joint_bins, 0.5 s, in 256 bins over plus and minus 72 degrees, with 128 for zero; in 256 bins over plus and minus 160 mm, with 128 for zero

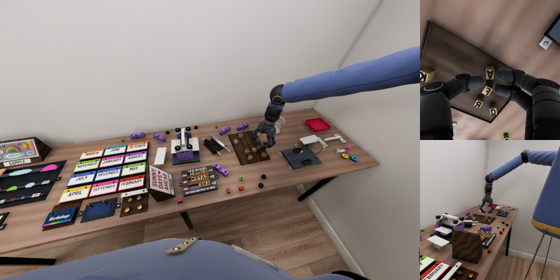R joints 106 29 -133 99 -54 9 -73, 781 -209 55, -1 0 -100, -64 -76 0, 18, tips 0 -21 158, 15 19 160, -15 19 160. Torso joints 808. Base. Camera 136 7 755, 66 12 -75, 18 -98 -1

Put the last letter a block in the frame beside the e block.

126 128 130 127 126 126 125 31 128 128 128 128 128 128 128 128 128 128 128 128 128
